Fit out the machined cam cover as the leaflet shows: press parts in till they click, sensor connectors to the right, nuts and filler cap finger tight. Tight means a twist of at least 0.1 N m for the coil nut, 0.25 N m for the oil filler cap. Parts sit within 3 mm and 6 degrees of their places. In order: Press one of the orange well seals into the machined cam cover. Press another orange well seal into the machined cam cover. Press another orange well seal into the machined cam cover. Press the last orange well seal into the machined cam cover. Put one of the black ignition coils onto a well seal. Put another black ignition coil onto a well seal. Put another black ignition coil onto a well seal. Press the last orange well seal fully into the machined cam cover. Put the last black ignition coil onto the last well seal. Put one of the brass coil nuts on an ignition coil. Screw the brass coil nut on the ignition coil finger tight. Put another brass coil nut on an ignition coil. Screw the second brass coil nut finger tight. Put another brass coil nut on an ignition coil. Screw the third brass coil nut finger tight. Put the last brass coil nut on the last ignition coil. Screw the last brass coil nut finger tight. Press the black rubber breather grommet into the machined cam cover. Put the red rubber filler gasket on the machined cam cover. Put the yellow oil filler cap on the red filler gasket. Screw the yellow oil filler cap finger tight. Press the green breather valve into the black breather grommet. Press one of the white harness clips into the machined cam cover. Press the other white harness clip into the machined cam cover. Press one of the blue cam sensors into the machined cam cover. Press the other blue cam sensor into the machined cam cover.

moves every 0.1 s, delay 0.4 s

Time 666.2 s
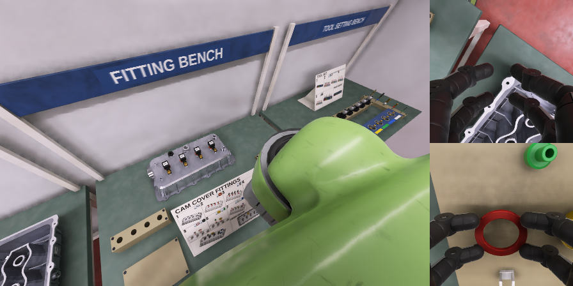C551 R622699352500600500413500451038t519473630i518526630m482526630r482473630e564622302 L378664179500600500452500412016t518516647i518484647m482484647r482517647e446619209 E462552

R475494503
R462492506
R452491508
R448491508
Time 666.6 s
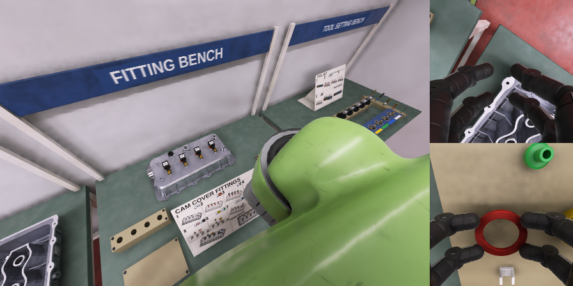C551 R622699352500600500413500451038t519473630i518526630m482526630r482473630e565622303 L378664179500600500452500412016t518516647i518484647m482484647r482517647e446619209 E462552

R447491508e472502490
R447491509
R447491509
R447491509
